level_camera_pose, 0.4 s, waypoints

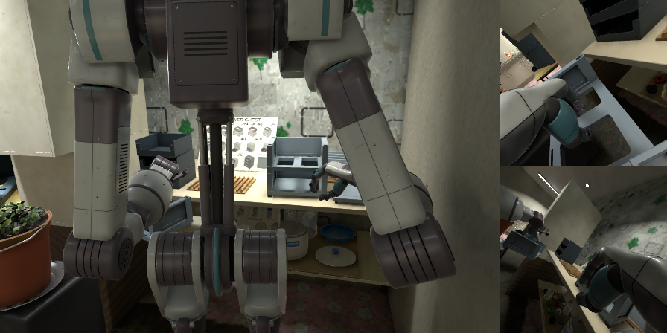R 225 403 1108, -47 75 46, -54 -66 52, 19, tips 21 38 153, 30 78 154, 6 77 154. L -382 535 1194, 1 100 2, 82 0 -57, 26, tips 22 -35 153, 29 -81 154, 5 -81 155. Base. Camera 1253, -1 27 96, 100 3 0
R556601527453575546446434552019t500500500i500500500m500500500 L404634549501600502582500443026t500500500i500500500m500500500 B500500500

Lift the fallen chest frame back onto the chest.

R556600526453576545445435553018 L404633547501600501582500443011t501476493i501515496m500508497
